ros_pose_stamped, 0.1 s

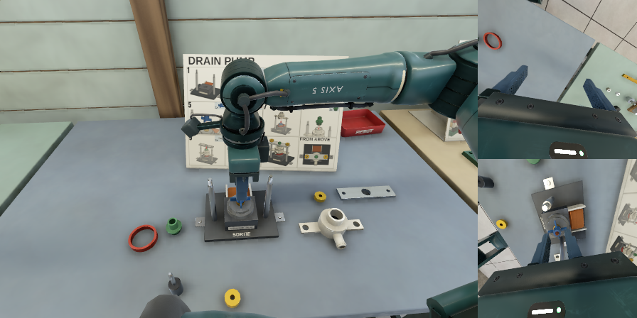R 405 -109 912, 0 1 -100, 98 -20 0, 28. L 401 348 1014, 0 0 -100, 0 100 0, 110. Base. Head -16 42. Camera 110 -23 1264, 72 -20 -67, -27 -96 0
right_pose: {position: {x: 0.4051, y: -0.1095, z: 0.9121}, orientation: {x: -0.775, y: -0.632, z: -0.002, w: 0.004}}
right_gripper: {position: 0.0283}
left_pose: {position: {x: 0.4014, y: 0.3480, z: 1.0143}, orientation: {x: 0.000, y: 1.000, z: 0.000, w: 0.000}}
left_gripper: {position: 0.1100}
base: {forward: 0.0000, left: 0.0000, turn_left: 0.000}
head: {pan: -0.274, tilt: 0.729}

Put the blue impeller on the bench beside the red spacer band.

right_pose: {position: {x: 0.4051, y: -0.1095, z: 0.9041}, orientation: {x: -0.775, y: -0.632, z: -0.001, w: 0.004}}
left_pose: {position: {x: 0.4015, y: 0.3479, z: 1.0142}, orientation: {x: 0.000, y: 1.000, z: 0.000, w: 0.000}}
base: {forward: 0.0001, left: -0.0001, turn_left: 0.000}
